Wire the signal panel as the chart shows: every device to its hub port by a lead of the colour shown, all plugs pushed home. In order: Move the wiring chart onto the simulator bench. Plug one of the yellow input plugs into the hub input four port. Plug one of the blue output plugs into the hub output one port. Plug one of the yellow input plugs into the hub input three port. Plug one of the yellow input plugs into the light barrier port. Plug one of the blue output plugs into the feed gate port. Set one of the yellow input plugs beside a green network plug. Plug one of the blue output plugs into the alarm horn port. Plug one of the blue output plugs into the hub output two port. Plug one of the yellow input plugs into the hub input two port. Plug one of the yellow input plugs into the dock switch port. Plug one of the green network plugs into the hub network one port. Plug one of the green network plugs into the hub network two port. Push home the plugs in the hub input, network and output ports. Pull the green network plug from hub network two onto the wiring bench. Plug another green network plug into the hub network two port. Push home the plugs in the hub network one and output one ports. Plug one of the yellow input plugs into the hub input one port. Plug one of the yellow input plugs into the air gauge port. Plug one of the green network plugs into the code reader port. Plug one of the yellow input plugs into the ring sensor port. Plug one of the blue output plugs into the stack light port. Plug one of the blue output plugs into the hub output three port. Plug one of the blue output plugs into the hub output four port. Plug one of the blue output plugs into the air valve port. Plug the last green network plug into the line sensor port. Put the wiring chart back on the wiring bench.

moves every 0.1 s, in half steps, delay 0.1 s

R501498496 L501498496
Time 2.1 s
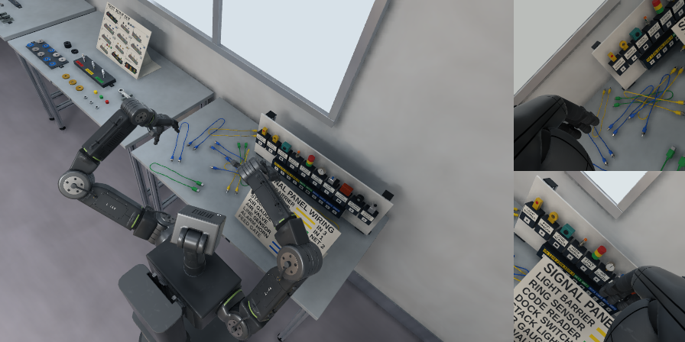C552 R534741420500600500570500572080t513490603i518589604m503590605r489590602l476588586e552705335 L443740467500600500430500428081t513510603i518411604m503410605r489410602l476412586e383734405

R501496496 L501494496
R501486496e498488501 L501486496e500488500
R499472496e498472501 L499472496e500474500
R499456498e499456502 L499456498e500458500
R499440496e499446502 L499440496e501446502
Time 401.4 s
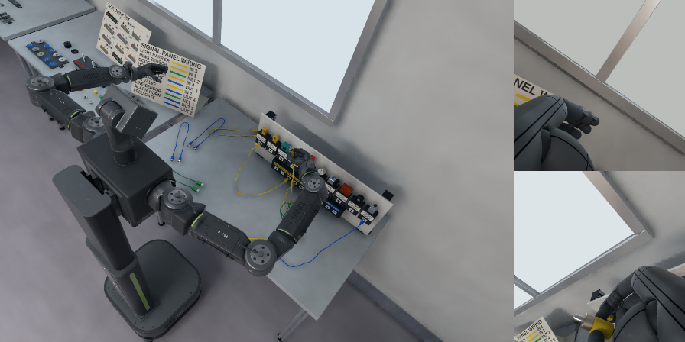C552 R557725449423514562564518575002t513528590i515548593m505538552r492536547l482535542e529732347 L422750570596526488488500401081t513510603i518411604m503410605r489410602l476412586e322731502

R473380503509490508500e513480526
R470380505508490506500e515482529
R463388509508490506500e512478529
R455398513
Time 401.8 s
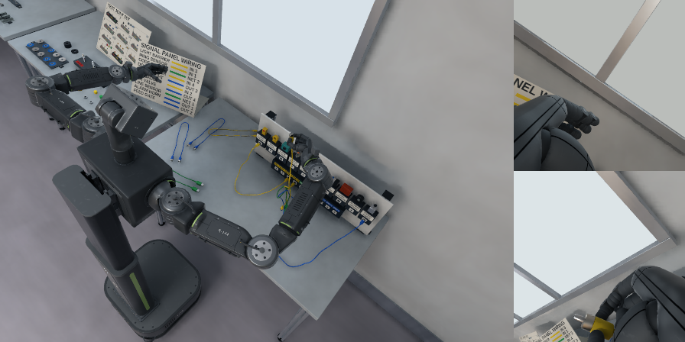C552 R553707450419508559559517579002t513528590i515548593m505538552r492536547l482535542e531729350 L422750570596526488488500401081t513510603i518411604m503410605r489410602l476412586e322731502

R449412515504494504500
R445424517
R441436518
R438442520
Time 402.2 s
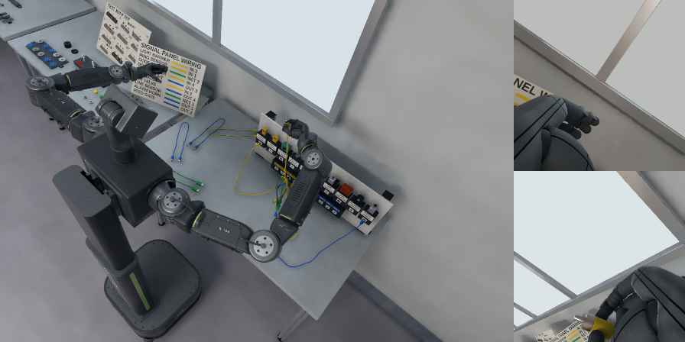C552 R546694452417506556556517581002t513528590i515548593m505538552r492536547l482535542e532726354 L422750570596526488488500401081t513510603i518411604m503410605r489410602l476412586e322731502

R435446523
R435448523
R433448524
R433450524
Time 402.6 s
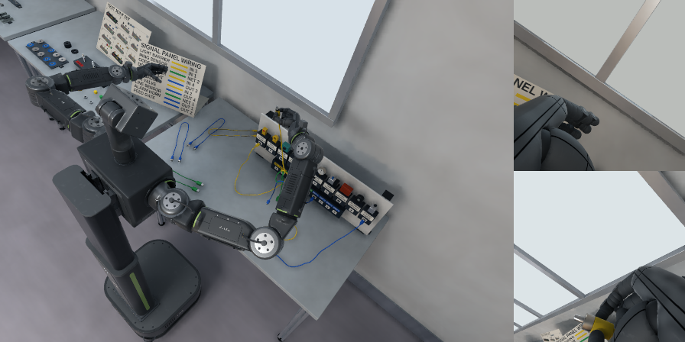C552 R536686456417505556556517581002t513528590i515548593m505538552r492536547l482535542e533724356 L422750570596526488488500401081t513510603i518411604m503410605r489410602l476412586e322731502

R432448523
R434450522
R434448522
R434450522
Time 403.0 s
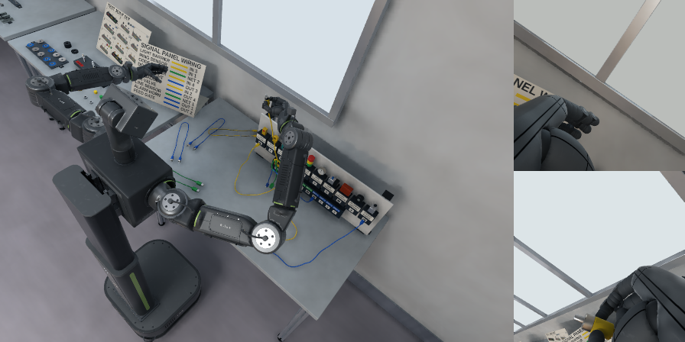C552 R527678460417505556556517581002t513528590i515548593m505538552r492536547l482535542e534721359 L422750570596526488488500401081t513510603i518411604m503410605r489410602l476412586e322731502

R435450523e501464526
R435450523
R442456519
R452464516
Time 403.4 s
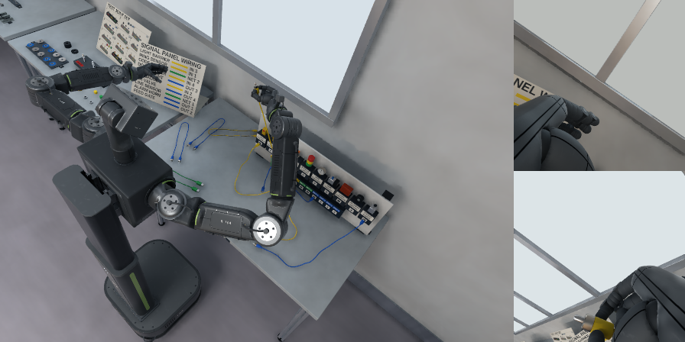C552 R517671464417505556556517581002t513528590i515548593m505538552r492536547l482535542e534716363 L422750570596526488488500401081t513510603i518411604m503410605r489410602l476412586e322731502

R468476509
hold
R492492499
hold
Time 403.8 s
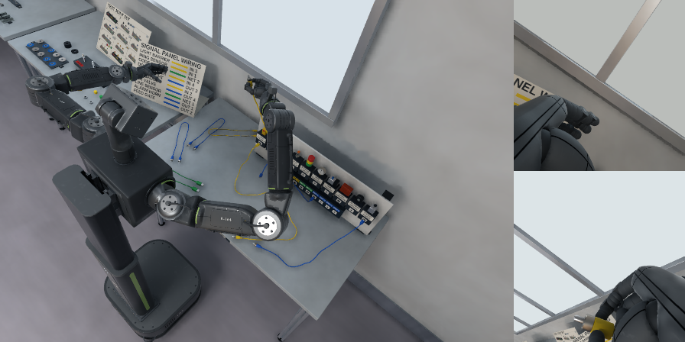C552 R512667466417505556556517581002t513528590i515548593m505538552r492536547l482535542e534712366 L422750570596526488488500401081t513510603i518411604m503410605r489410602l476412586e322731502

hold
hold
hold
hold
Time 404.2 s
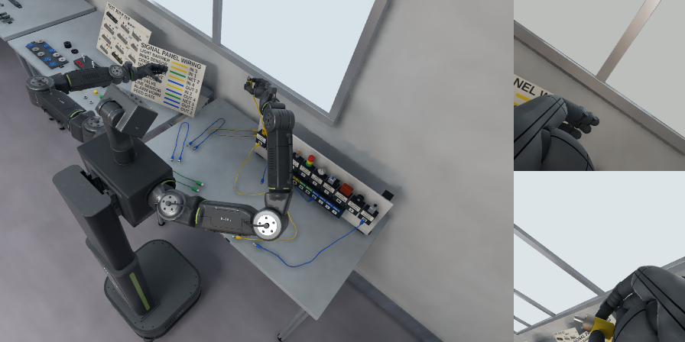C552 R512667466417505556556517581002t513528590i515548593m505538552r492536547l482535542e534712366 L422750570596526488488500401081t513510603i518411604m503410605r489410602l476412586e322731502

hold
Ri503486491
hold
hold
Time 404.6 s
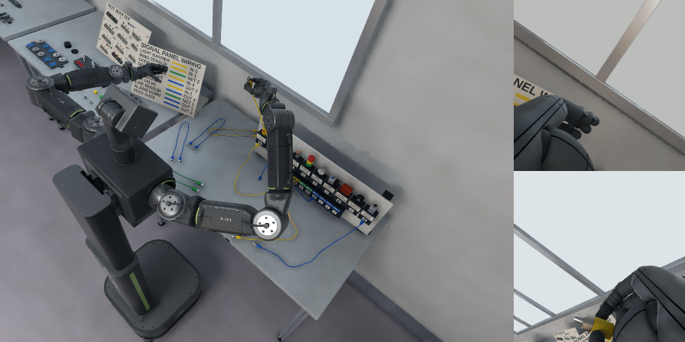C552 R512667466417505556556517581002t513528590i515548593m505538552r492536547l482535542e534712366 L422750570596526488488500401081t513510603i518411604m503410605r489410602l476412586e322731502

hold
hold
hold
hold
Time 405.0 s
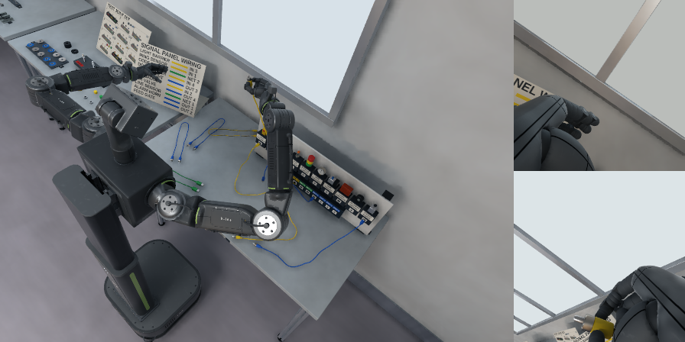C552 R512667466417505556556517581002t513528590i515548593m505538552r492536547l482535542e534712366 L422750570596526488488500401081t513510603i518411604m503410605r489410602l476412586e322731502

hold
hold
hold
B500505500
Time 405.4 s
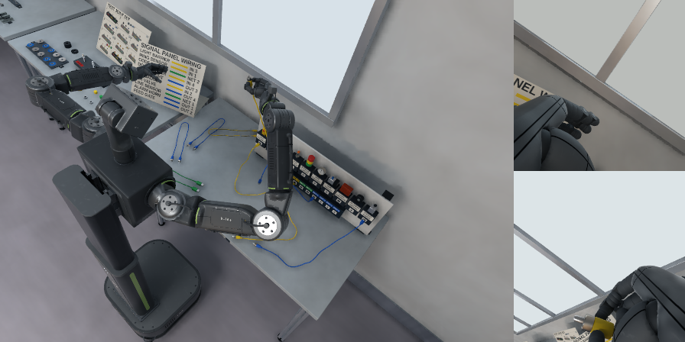C552 R512667466417505556556517581002t513528590i515548593m505538552r492536547l482535542e534712366 L422750570596526488488500401081t513510603i518411604m503410605r489410602l476412586e322731502

B500515500
B500528500
B500539500
B500549500
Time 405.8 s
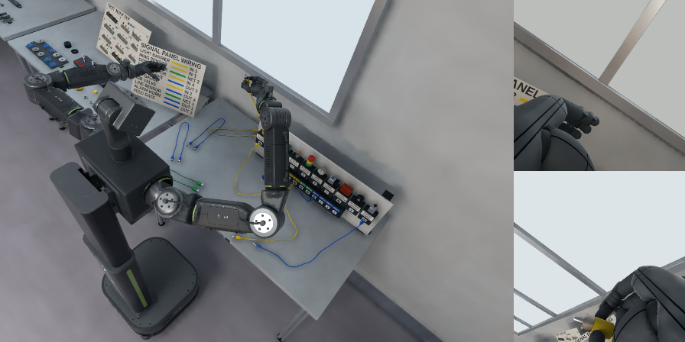C552 R508667470417504556556517581002t513528590i515548593m505538552r492536547l482535542e530712370 L418750574596526488488500401081t513510603i518411604m503410605r489410602l476412586e318731506

B500556499
B500560499
B499562499
B499561500
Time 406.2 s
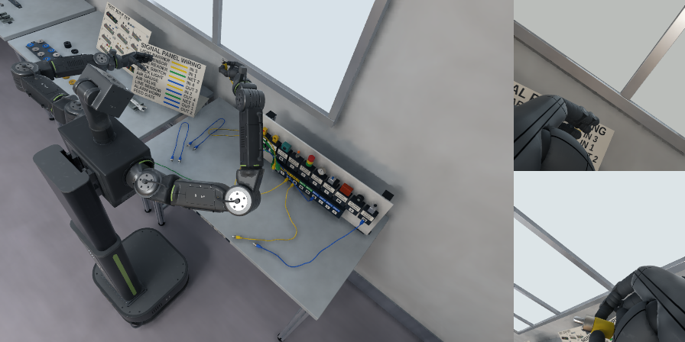C552 R489667487417505556556517581002t512528590i515548593m505538552r492536547l482535542e513712384 L399750591596526488488500401081t513510603i518411604m503410605r489410602l476412586e302731521

B500557500
B500550500
B500542500
B500532500
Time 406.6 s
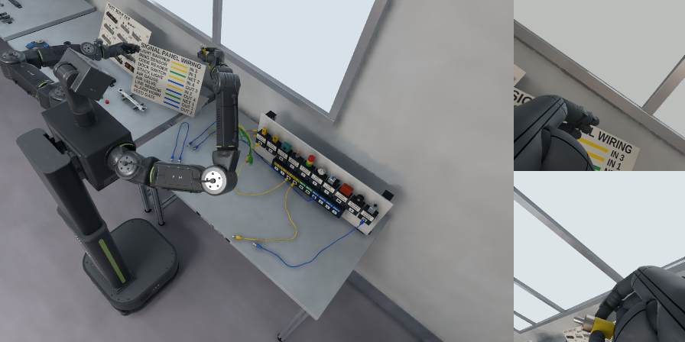C552 R471667502418506556556517581002t512528590i515548593m505538552r492536547l482535542e496712400 L382751606596526488487500401081t513510603i518411604m503410605r489410602l476412586e284731537

B500521500
hold
hold
hold
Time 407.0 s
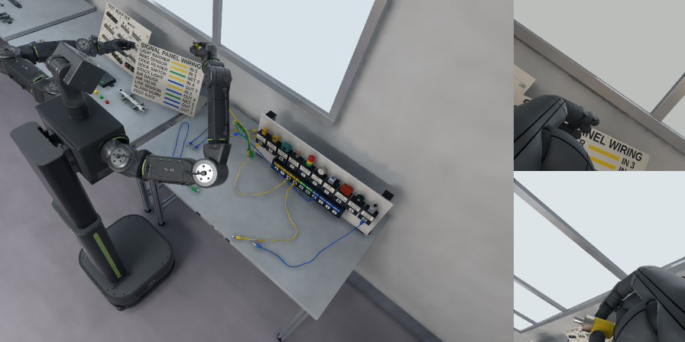C552 R466667507418505556556517581002t512528590i515548593m505538552r492536547l482535542e489712406 L376751611596526488487500401081t513510603i518411604m503410605r489410602l476412586e277730543

hold
hold
hold
hold
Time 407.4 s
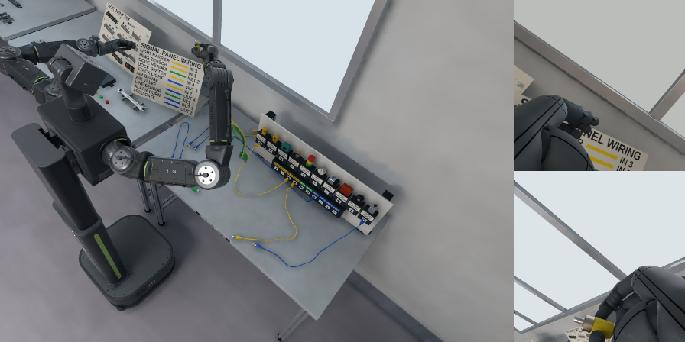C552 R467667506417505556556517581002t512528590i515548593m505538552r492536547l482535542e489712406 L377750610596526488487500401081t513510603i518411604m503410605r489410602l476412586e277731543

hold
hold
hold
hold
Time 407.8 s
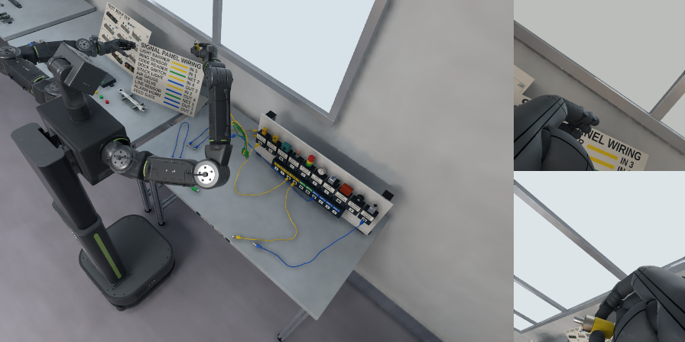C552 R467667506417505556556517581002t512528590i516548593m505538552r492536547l482535542e489712406 L377750610596526488487500401081t513510603i518411604m503410605r489410602l476412586e277731543

hold
hold
hold
hold
